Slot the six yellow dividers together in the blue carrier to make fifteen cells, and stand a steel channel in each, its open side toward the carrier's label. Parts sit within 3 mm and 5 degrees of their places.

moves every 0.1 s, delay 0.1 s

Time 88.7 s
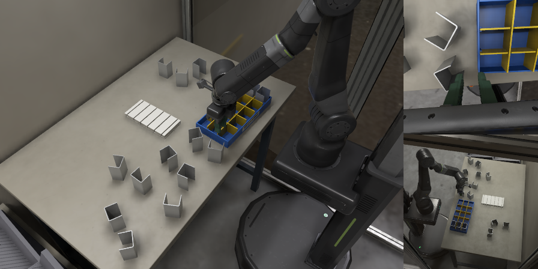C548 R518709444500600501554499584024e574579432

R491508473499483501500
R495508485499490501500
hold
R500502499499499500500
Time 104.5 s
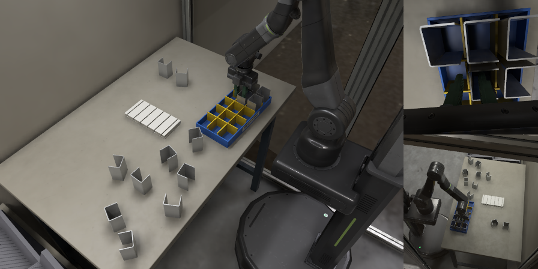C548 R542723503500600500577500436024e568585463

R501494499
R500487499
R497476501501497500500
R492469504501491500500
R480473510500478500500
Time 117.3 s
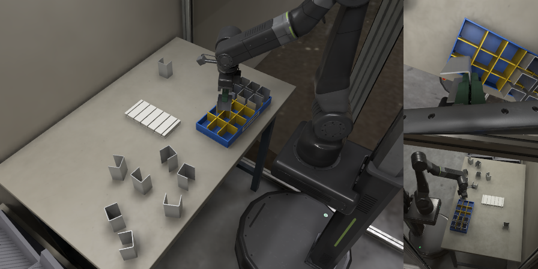C548 R525695469500600499508501600002e587576439

R530503524501455499500
R529505524500456499500
R525506521500460500500
R520506517500467500500
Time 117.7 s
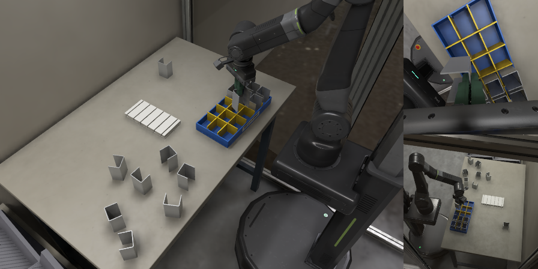C548 R537697479500600499446501584002e592575440

R515507512501477500500
R509507507501487500500
R504504503500494500500
hold
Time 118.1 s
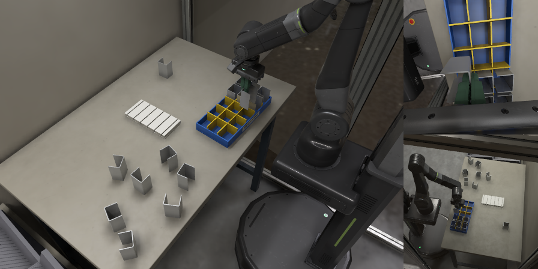C548 R543700484500600500423500564002e592575442

hold
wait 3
R499500499
hold
hold
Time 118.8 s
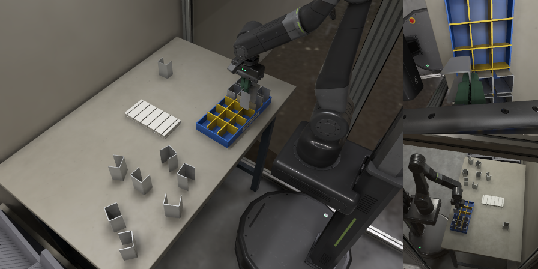C548 R542700484500600500423500564002e591575442

hold
R501505500
R501513500
R500524500
R500531500
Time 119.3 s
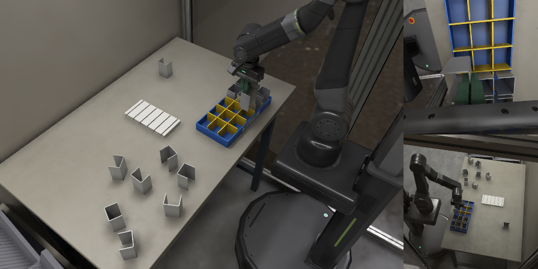C548 R542703484500600500423500564002e589576443

R500534500
R501531500
R501525500
R501518500
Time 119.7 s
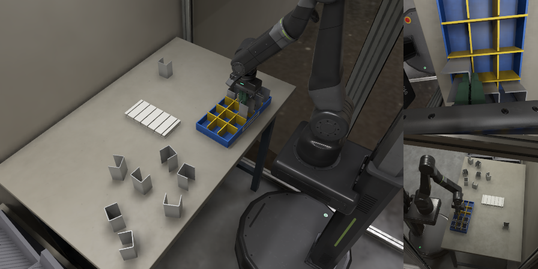C548 R542717484500600499423501564002e576579450

R501510500
R501504499501500500522
R501501499
R500500499500500500500
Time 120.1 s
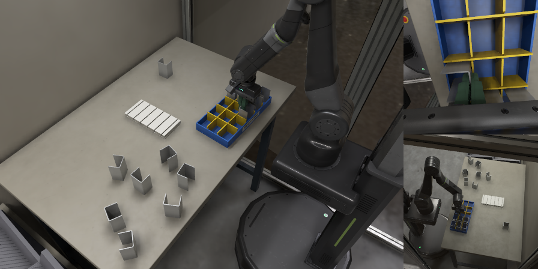C548 R542722484500600500423500564002e570581452

hold
hold
R501500500
R501499500
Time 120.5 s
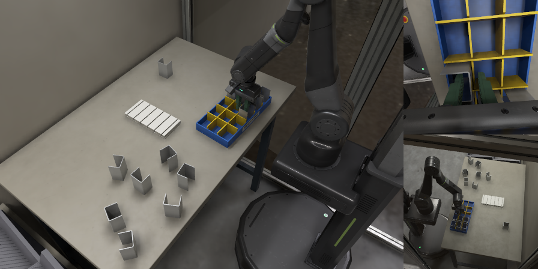C548 R542723484500600500423500564024e570582452

R501494500
R500486499
R497475496500503500500
R490468491500508500500
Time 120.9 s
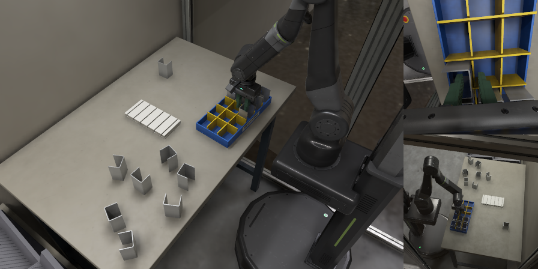C548 R542720484500600500423500564024e573580451

R475472479500520500500
R460482466500533500500
R451492459500539500500
R450499458499541500500
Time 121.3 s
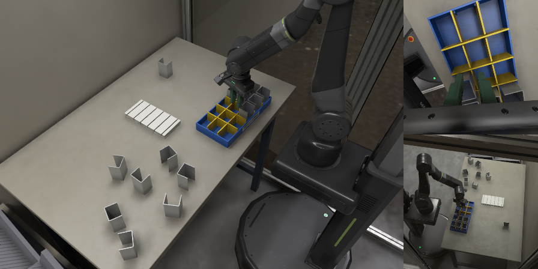C548 R532709475500600500444500583024e580578443

R449501458499541500500
R449502457499541501500
R449502457500541501500
R450502458499542501500
